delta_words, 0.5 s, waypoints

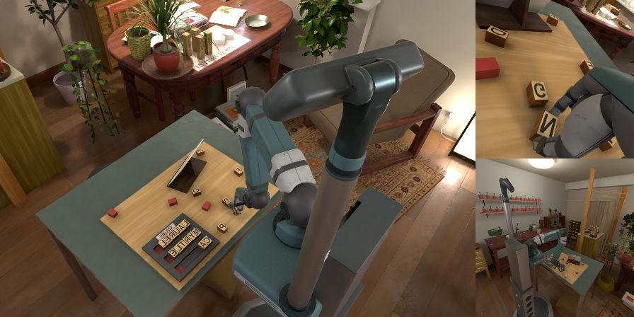R 28 1213 896, -21 98 -2, -12 0 99, 19, tips 15 22 124, 15 69 126, 7 43 69. Base. Camera 1247, 2 72 70, 100 -3 0

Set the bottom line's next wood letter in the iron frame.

R left 8 up 34 near 11 tipnear 1 cw 3 tipleft 4 close 15t501505499i500495499m500500500 B500500500
